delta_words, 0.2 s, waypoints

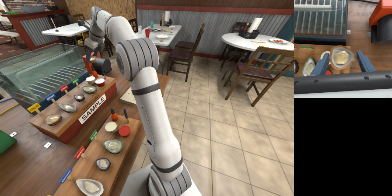R -321 268 637, -50 86 12, 23 0 97, 64. Base. Camera 498, 0 68 74, 100 0 0

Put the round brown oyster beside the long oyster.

R left 1 down 2 near 59 tipnear 1 ccw 10 close 3 B500500501
